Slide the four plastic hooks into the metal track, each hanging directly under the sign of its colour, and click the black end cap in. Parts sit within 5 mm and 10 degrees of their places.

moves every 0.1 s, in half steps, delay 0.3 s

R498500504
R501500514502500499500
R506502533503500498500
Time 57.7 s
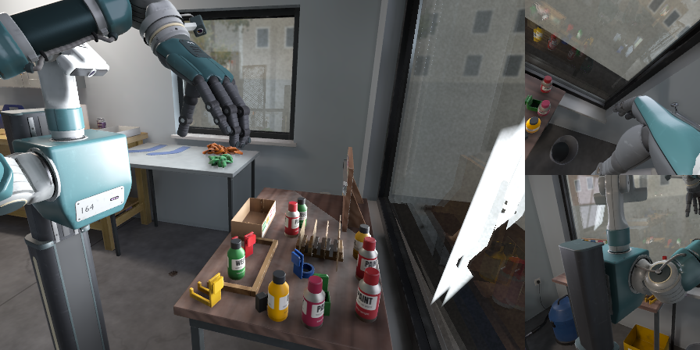C518 R481520367500600500589500454096t515488623i521606624m504606625r487607622l472604602e399506332

R512506553509500496500
R514510571514500492500
R517512584523500488500
R518512593530500483500
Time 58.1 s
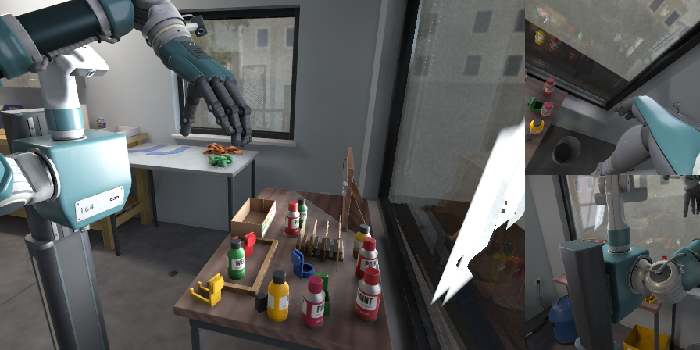C518 R483521372501600503589500454096t515488623i521606624m504606625r487607622l472604602e401506333

R520512596533500481500
R522514598536500479500
R520516599539500479500
R520516599539500479500e523522501
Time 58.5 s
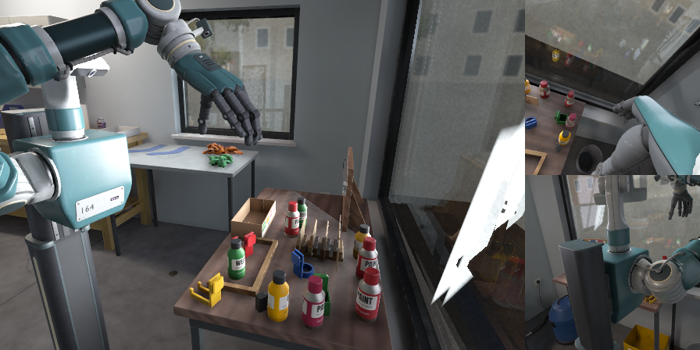C518 R487523391511597522589500454096t515488623i521606624m504606625r487607622l472604602e406508334

R520516599538500480500
R520516599536500481500
R518516593531500485500
R518514586525500487500
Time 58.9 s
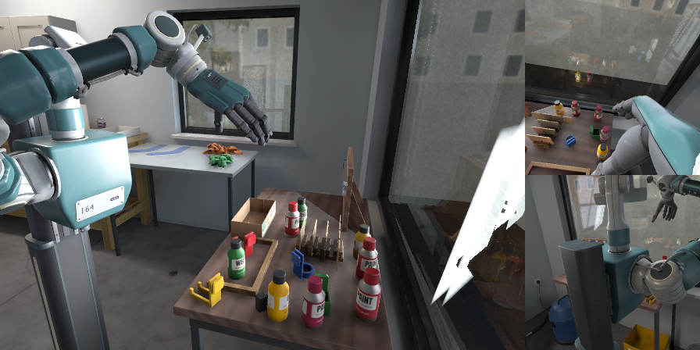C518 R491526409523587543589500454096t515488623i521606624m504606625r487607622l472604602e410511335

R514510571517500490500
R511508556513500493500
R506504535
R503502518
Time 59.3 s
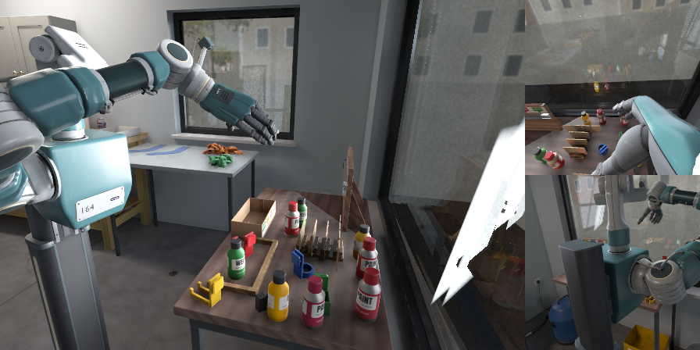C518 R495528429531573561589500454096t515488623i521606624m504606625r487607622l472604602e419514340

hold
hold
hold
hold
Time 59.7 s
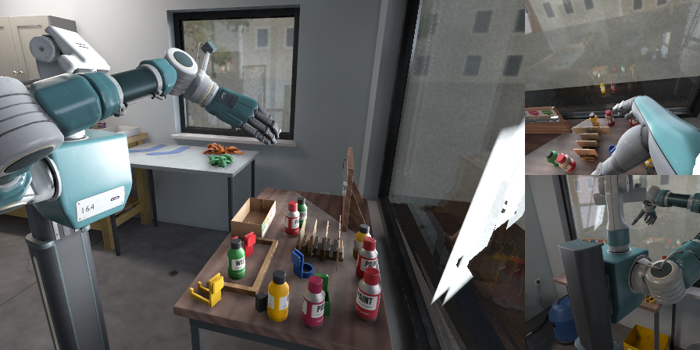C518 R496529433532571563589500454096t515488623i521606624m504606625r487607622l472604602e421515342

hold
R499500506
hold
hold
R498500504
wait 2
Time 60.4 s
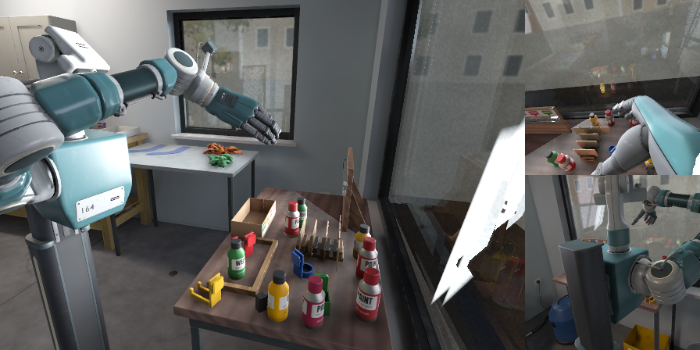C518 R496529433532571563589500454096t515488623i521606624m504606625r487607622l472604602e421515342

hold
Ri499500500m500491500r500498500
Ri497500500m500470494r500475500l501490505
Ri495500500m501447474r501445484l504460505
Ri495500500m502450453r502441459l507438483
Rm502471457r502462446l506449456
Rr501488462l503476456
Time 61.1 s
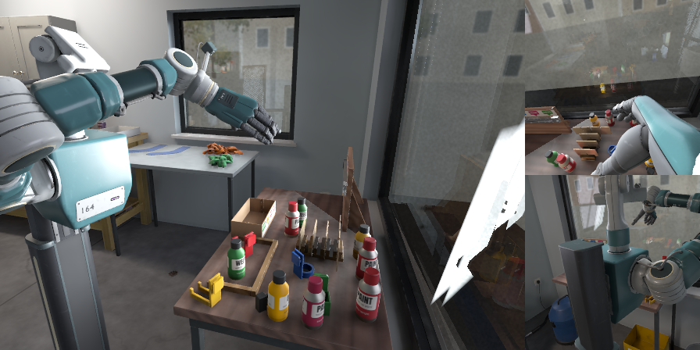C518 R496529433532571563589500454086t515488623i518605624m504573617r488578620l473589609e421515342

Rl500498474
Rm500499498l500500494
Rr501500499l501500498
Rl501500498
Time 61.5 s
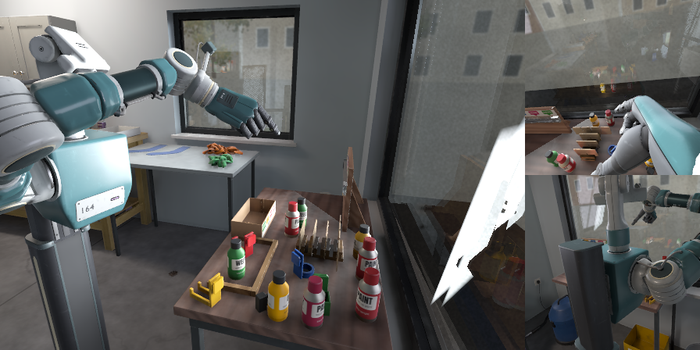C518 R496529433532571563589500454072t515488623i515605624m506544575r489540568l479538565e421515342

Rl501500498
Rl500500499
Rl500501499
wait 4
R492518499500506500500t500504501i500490502
R482538496500512500500t500510502i500484502
R471560491498520501500t500511501i500484501
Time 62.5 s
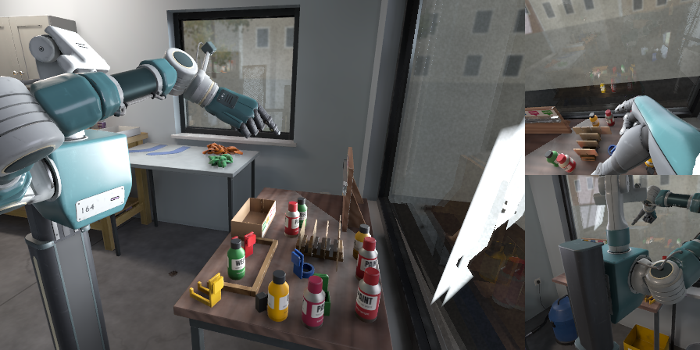C518 R496529433532571563589500454072t515488623i515605624m506543574r490540566l479539559e421515342

R465572486497528502500t500513500i500489500
R459586485496538505500t500510500i500489500
R457592484497548507500t500511500i500495500e517488527
R458594486497554507500t500510500i500496500e527484544
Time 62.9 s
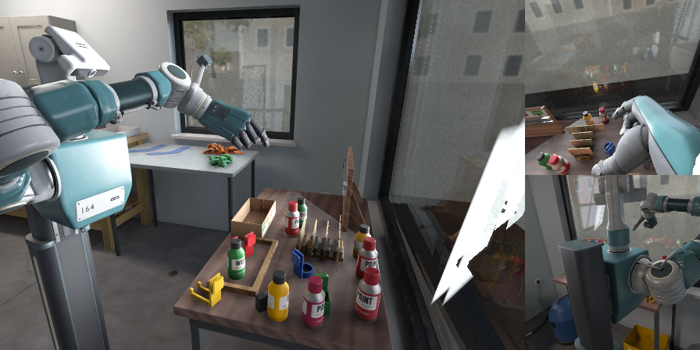C518 R492540431540571558582501443050t515500625i515587625m506543574r490540566l479539559e420515341

R459590488497556507500t500505500i500495500r500500499
R461586487497558507500t501517498i502480497m500500498r500500497l500500498
R463584487499558508500t500502500i500499500m500500501r499500500l500499500
R465582489500558507500m500500501l500500501e542498576
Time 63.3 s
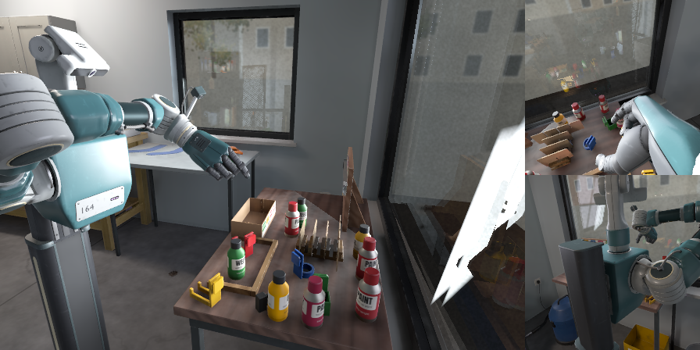C518 R485556427553574543561502421036t515511625i515581626m506543574r490540566l479539559e423513346

R465582489501558509500e540502575
R463580487500558507500e546532560
R463582487503558508500
R465586486503556508500i500501500
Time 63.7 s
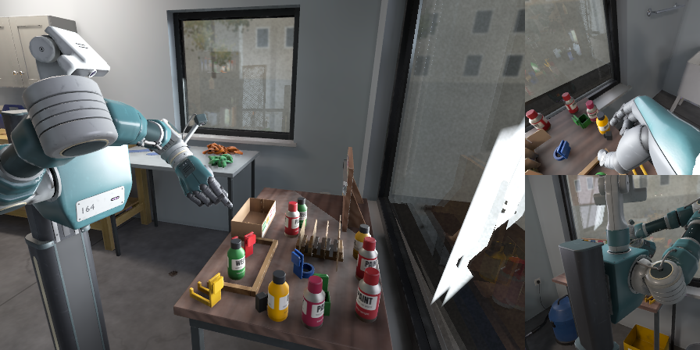C518 R477575422562576517520505402031t515515625i515578626m506543575r490540566l479539560e434513363

R464588484505556506500e540580528
R463594483504554505500e536592519
R463598483504550505500e528590514
R469594485502542503500e519582506
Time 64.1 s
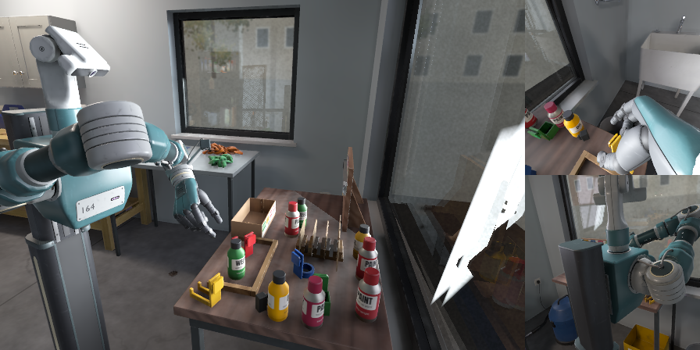C518 R471590418561579496485506401032t515514625i515579626m506543575r490540566l478539560e441522370

R477586489504534502500e512580503
R486572495504520502500e507570500
R492556499503510500500e503556498
R496530501500504500500
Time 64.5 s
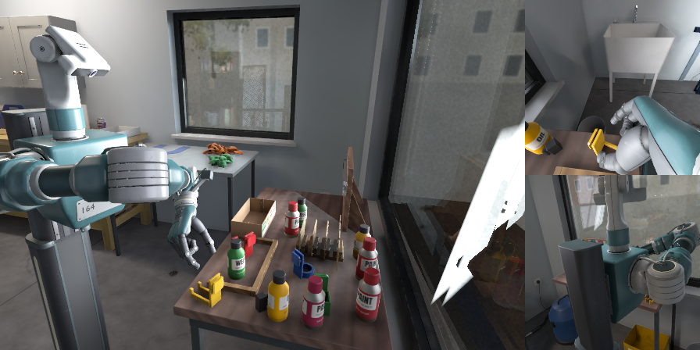C518 R464611414554581478452508413033t515514625i515580626m506543575r490540566l478539560e448544374

R498510501
hold
hold
hold
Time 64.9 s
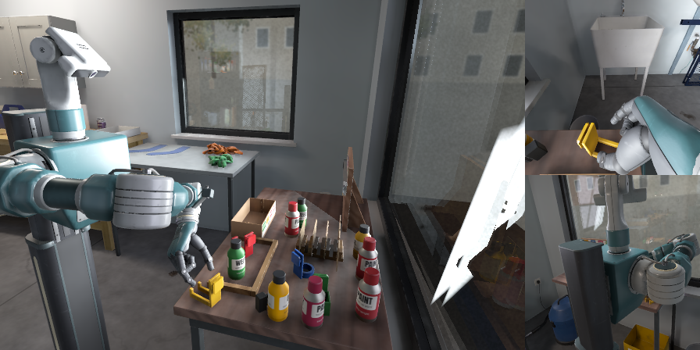C518 R463619413553581475447509415033t515514625i515580626m506543575r490540566l478539560e448551374

hold
hold
R497500500
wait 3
R507514500e500516497
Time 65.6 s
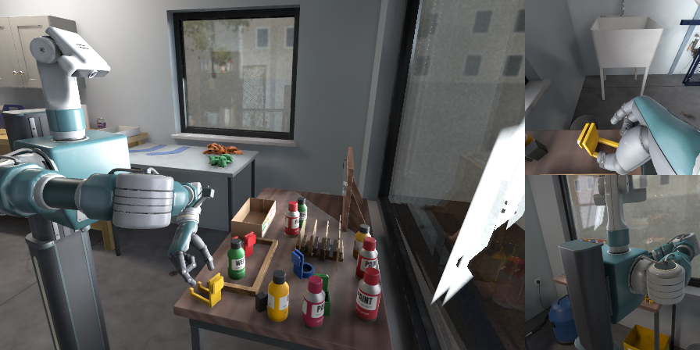C518 R463619413553581476447509415033t515514625i515580626m506543575r490540566l478539560e448551374

R515528497
R521540492e496542488
R523542491500498500500e495544486
R523540491e493548487
R520534490e493538487
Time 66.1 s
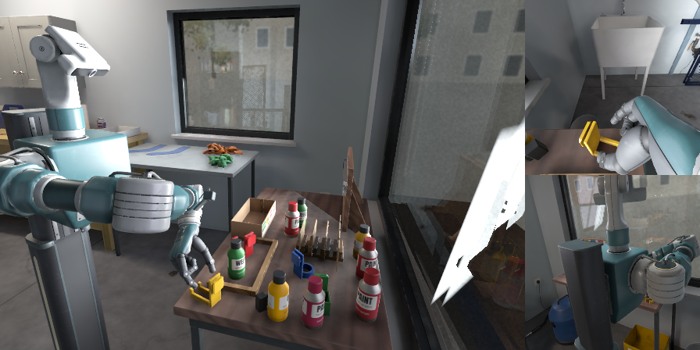C518 R465623413553581476447509415033t515514625i515580626m506543575r490540566l478539560e448556373

R515526494e494532492
R511520495e495522494
R506512498e498510497
hold
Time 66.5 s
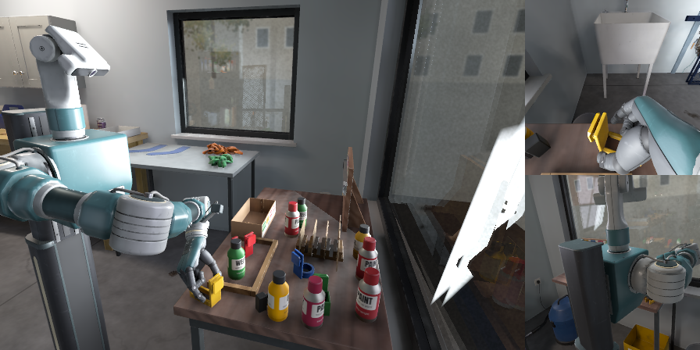C518 R470630410553582476448509415033t515514625i515580626m506543575r490540566l478539560e447564371

hold
R498500501
hold
Rt500506500i500494500
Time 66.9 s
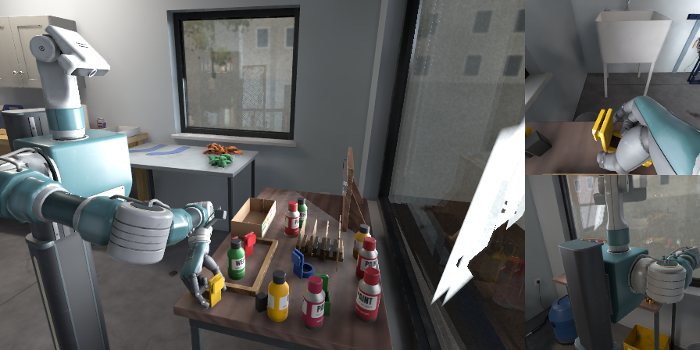C518 R471632410553582476448509415033t515514625i515580626m506543575r490540566l479539560e446565371

R498498501t500511500i500489500
Rt500505499i500496499m500500499l500500499
Rt500510498i501490498m500500497r500500497l500500498
Rt500511498i501489498l501500497
Rt501511498i501489498m500500497r500500497
Rt501512498i501489498m500500497r500500497l501501497
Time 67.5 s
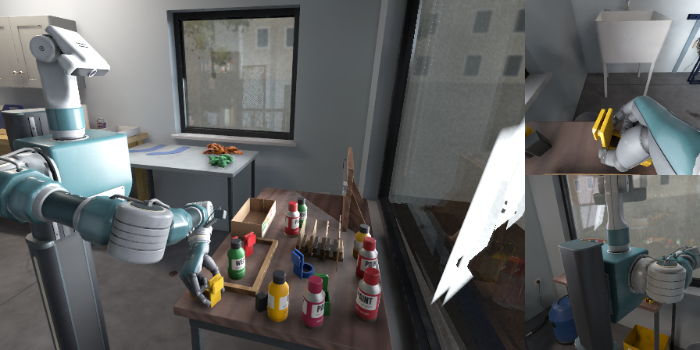C518 R471632410553582476448509415023t515520624i515573625m506543574r490540566l478539559e447565371

Rt501513498i501487498m500500497
R497488502i501487497m500500497r500500497l500500498
R497470502t501513497m500500497r500501497l500500498e504472502
R498450497t501514497i502486497m500500497l500500498e504450495
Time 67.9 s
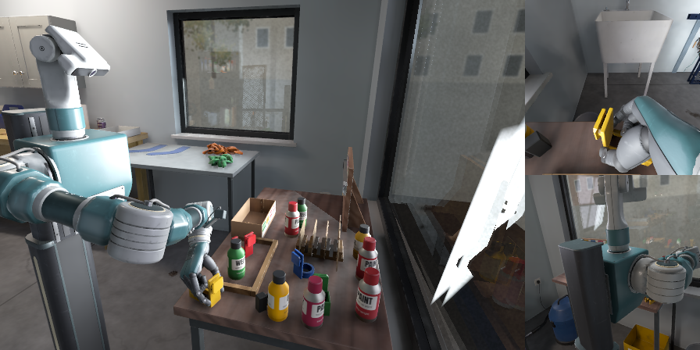C518 R471632410553582476448509415021t515522624i515572625m506543569r490540562l479540555e447565371

R496434488m500500497r500501497l500501498e501436487
R494428467500502500500m500500497l500501498
R489432444i502486497m500501498r500501498l500501498e480430445
R484440423t502516497i502485497m500501498e470410438
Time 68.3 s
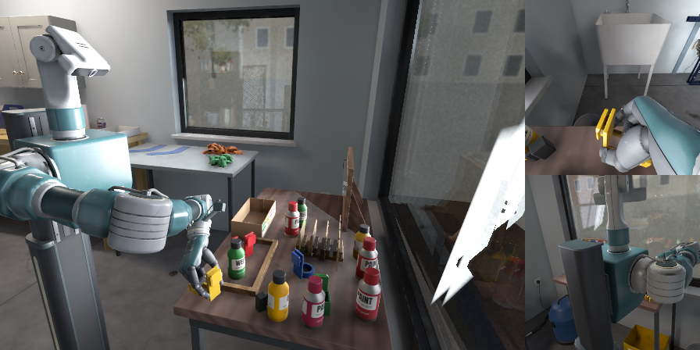C518 R471624409553581476448509415021t515522624i515572625m506544566r490541558l478541553e447557369

R482448414500500503500m500501499r500501499e459384441
R481452410e450382448
R483456409e441408439
R483460409e436440433
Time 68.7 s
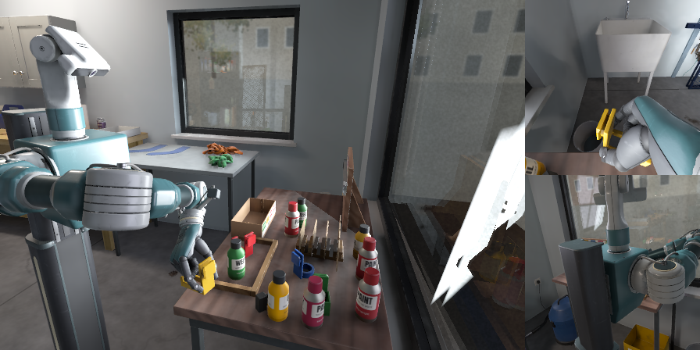C518 R469612397553582476448509415021t515522624i515572625m506544563r490542557l478541551e444545361

R484464413e434446439
R484466423e437442454
R487468438498500501500e444454464
R491478457
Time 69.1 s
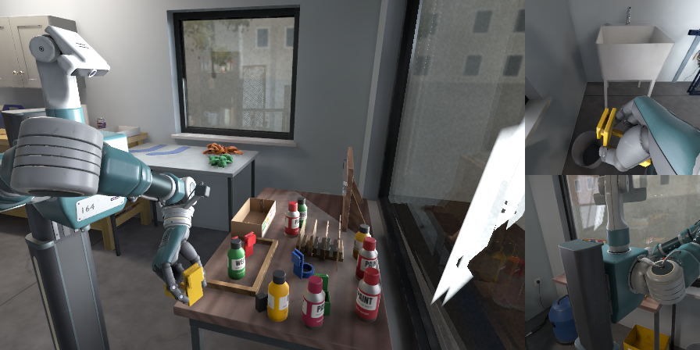C518 R465603376552582476448508415021t516523624i515572625m506545563r490542556l478542551e429523345

hold
hold
hold
hold
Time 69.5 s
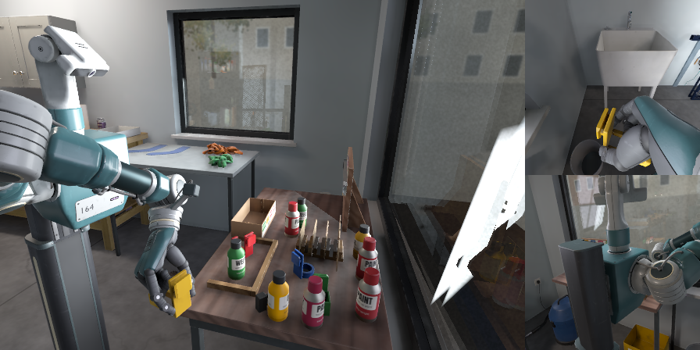C518 R463599366551582476448508415021t516523624i515572626m506545563r490542556l478542551e420517340

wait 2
R498496501
R498486501e499488498
R500470503e499472498
R500456503e499458498
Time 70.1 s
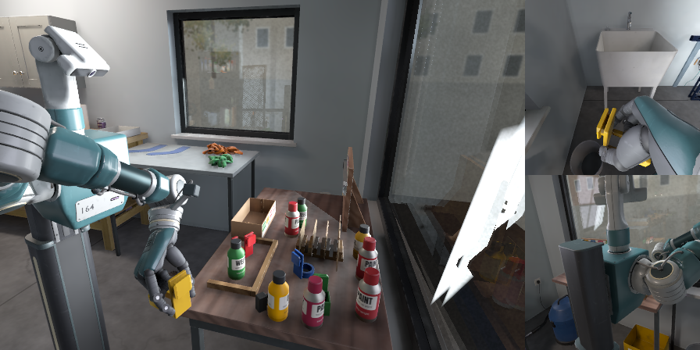C518 R463599366551582476448507415021t516523624i515572626m506545563r490542556l478542551e421517340

R498446504e496452498
R498446504e496452498
R500452503e499456498
R500454503e499456498
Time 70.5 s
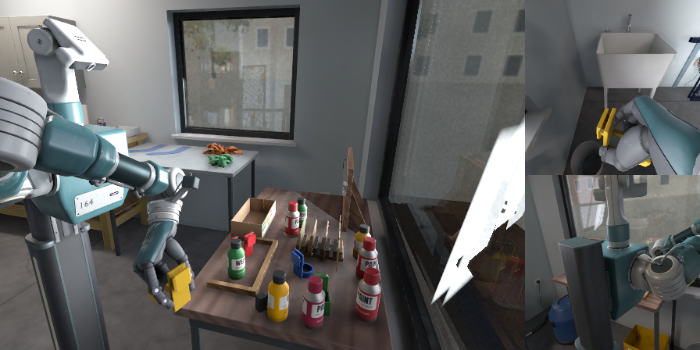C518 R463594366551582476448507415021t516523624i515572626m506545563r490542556l478542551e420512340

R500454503e499456498
R498456504e499458498
R500458503e500460500
R500462503e502462499
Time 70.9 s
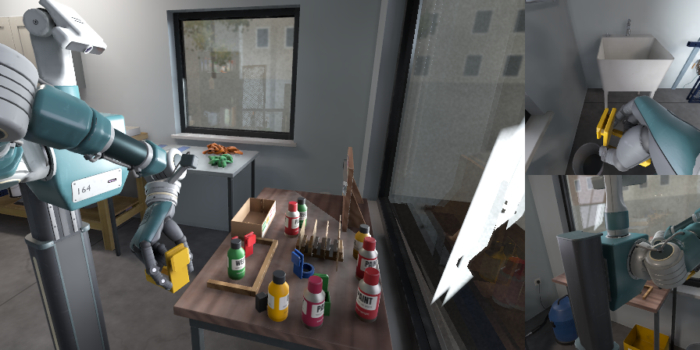C518 R463582366551582475448507415021t516523624i515572626m506545563r490542556l478542551e420500340

R500460503e502460499
R498458504e502458499
R498460504e502458499
R500472503e504468499
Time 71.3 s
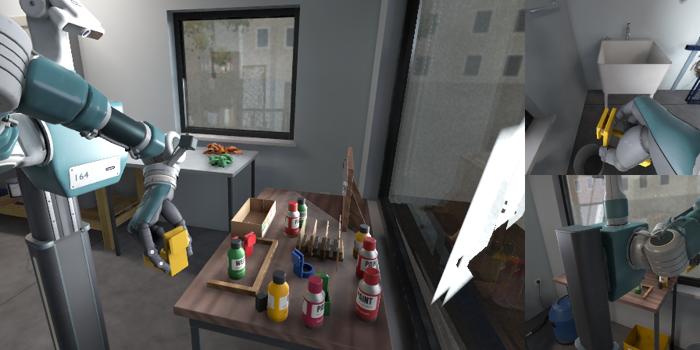C518 R463574366551582476447507415021t516523624i515572626m506545563r490542556l478542551e420492340

R500488503
hold
hold
hold
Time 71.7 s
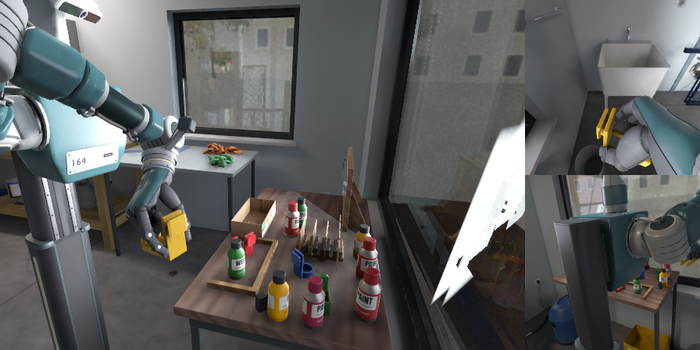C518 R463567366551582476447507415021t516523624i515572626m506545563r490542556l478542551e421485340

Rt501514497i502484496r500501499
hold
B501502501
B502507504
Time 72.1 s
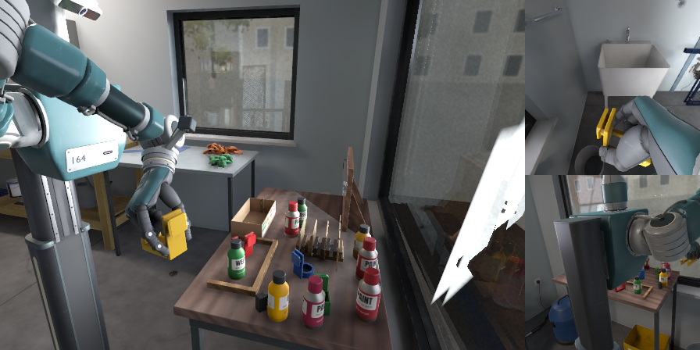C518 R463567366551582476447507415021t516523624i515572625m506545563r490542556l478542551e421486340

B504515509
B506523515
B509530520
B510537524
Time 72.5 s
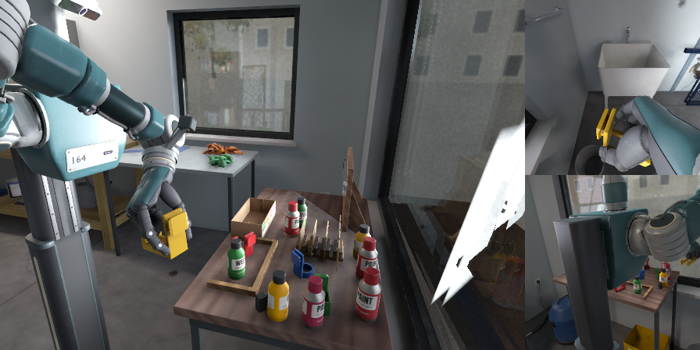C518 R465567367551582476448508415021t515523624i516572625m506545563r490543556l478542551e424485342

B512544527
B513550531
B515555535
B515560538
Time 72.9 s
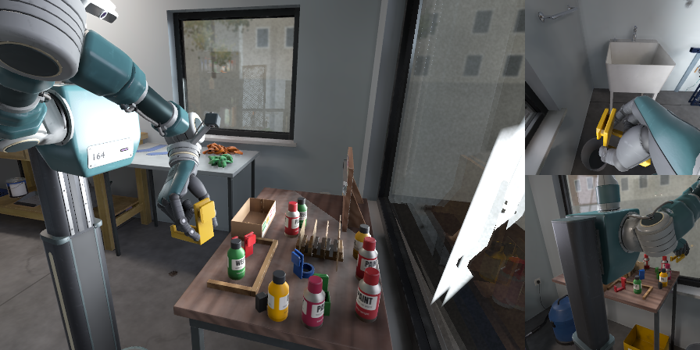C518 R478567383553582479453507412021t515523624i516572625m506545563r490543556l478542551e440486357

B516564541
B517568543
B518570545
B518572545
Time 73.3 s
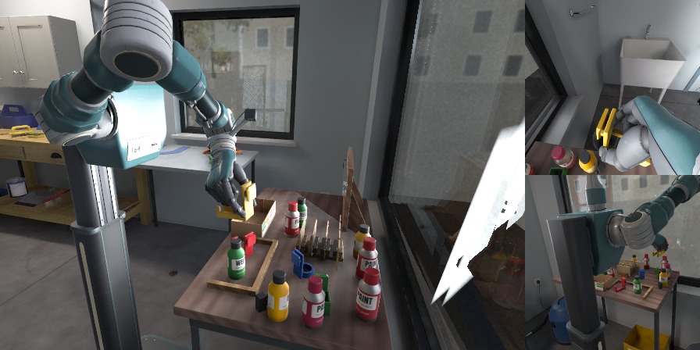C518 R496567407554582483461507408021t515523624i516572625m506545563r490543556l478542551e457485376

B518573546
B519574546
B519573546
B518572546
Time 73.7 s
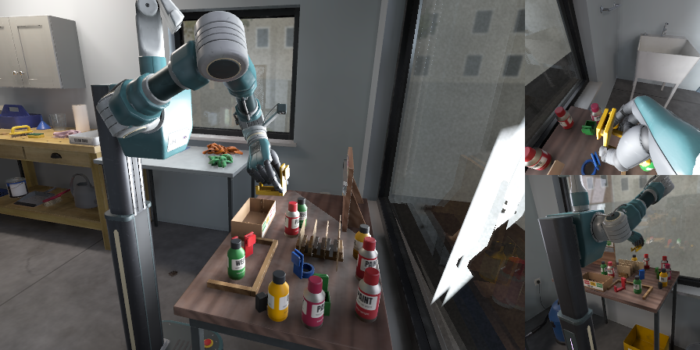C518 R520567450556582491474507404021t515523624i516572625m506545563r490543556l478542551e489485418

B517570544
B517567542
B516562539
B515558537
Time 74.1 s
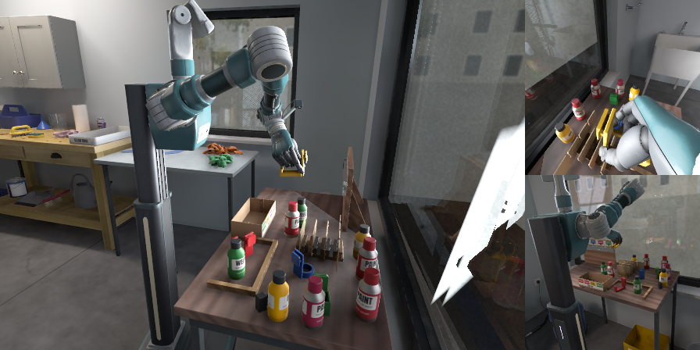C518 R537567493557582499487507401021t515523624i516572625m506545563r490543556l478542551e510485456

B514553534
B513547530
B511541526
B509534522
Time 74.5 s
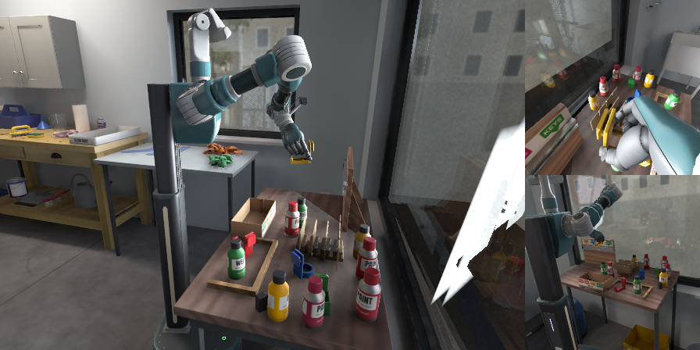C518 R546567530557582505498507400021t515522624i516572625m506545563r490543556l478542551e524485490

B507527517
B506519513
B504512508
hold
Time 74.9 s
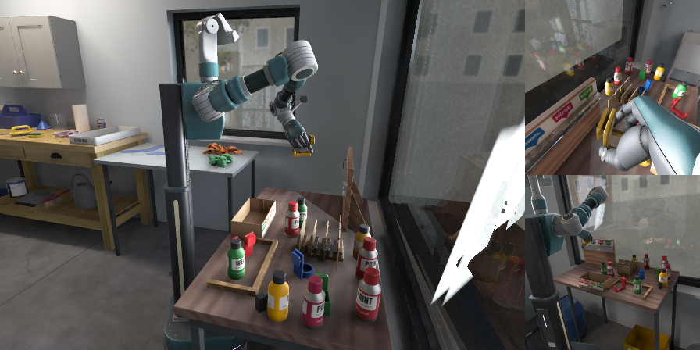C518 R550567553556582508504507400021t515522624i516572625m506545563r490543556l478542551e529485507

hold
hold
hold
hold
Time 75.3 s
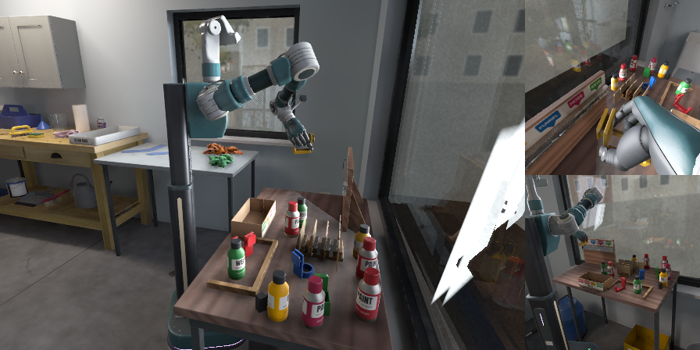C518 R551567562556582510507507400021t515522624i516572625m506545563r490543556l478542551e532485516

hold
hold
hold
hold
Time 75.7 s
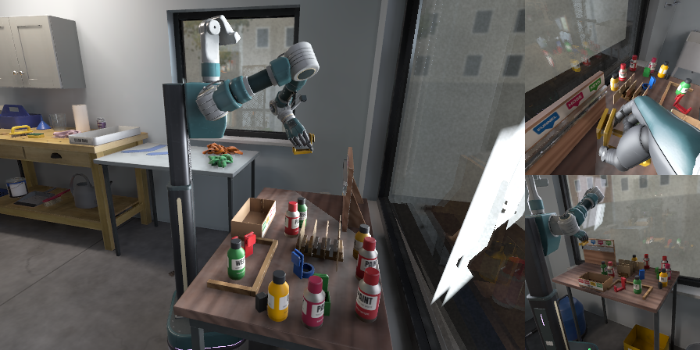C518 R551567561556582510507507401021t515522624i516572625m506545563r490543556l478542551e532485515

R501508484
R504518465500502500500
R507528445500506500500
R510534431498508501500
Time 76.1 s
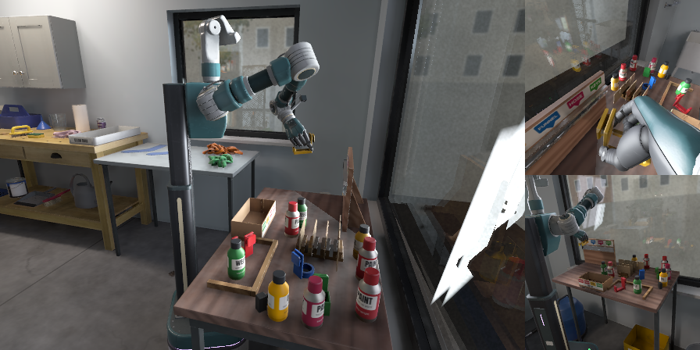C518 R551567561556582510507507401021t515522624i516572625m506545563r490543556l478542551e532486514

R514542421500510503500
R514546413500512503500
R514546411500514503500e485524432
R513546409500516503500e481536422
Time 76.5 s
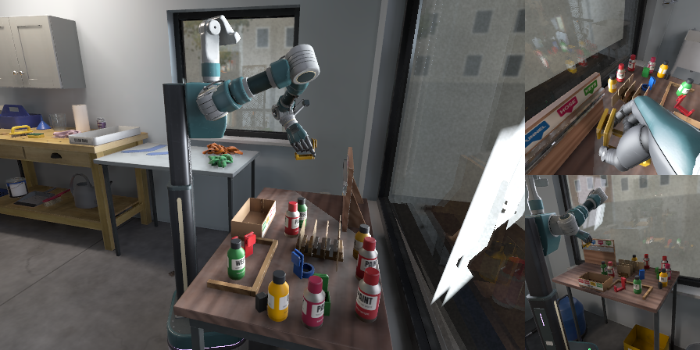C518 R553572551556582508504507400021t515522624i516572625m506545563r490543556l478542551e531488507

R516546409500516503500e477556413
R515548408500518503500e470570408
R518546408498516501500e464572413
R516546409498516501500e459568423
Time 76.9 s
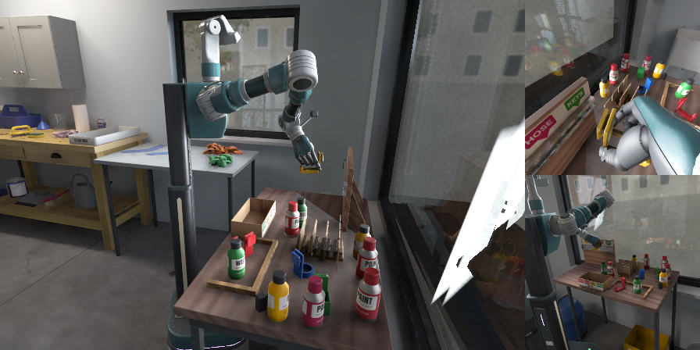C518 R557583530554584502493507401021t515522624i516572625m506545563r490543556l478542551e528498488

R517548411498514501500e454562427
R521548416500512503500e454558437
R524546428500510500500e464548454
R530542449500508500500e483536480
